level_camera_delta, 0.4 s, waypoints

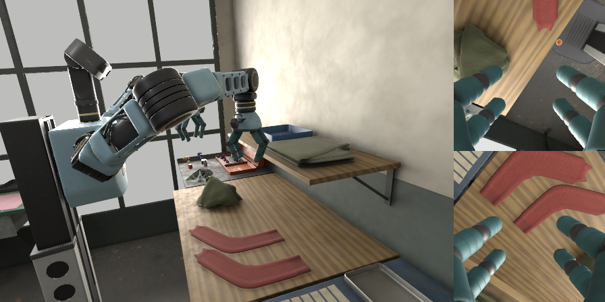R 50 206 709, 0 100 0, -89 0 46, 49, tips 19 -33 131, 19 33 131, -19 33 131, -19 -33 131. L -159 184 985, 0 100 1, -70 0 -72, 49, tips 19 33 131, 19 -33 131, -19 -33 131, -19 33 131. Base. Camera 589, -2 25 97, 100 8 0

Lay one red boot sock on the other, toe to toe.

R513579480500469501501t500500500i500500500m500500500r500500500 L512583434499561500501t500500500i500500500m500500500r500500500
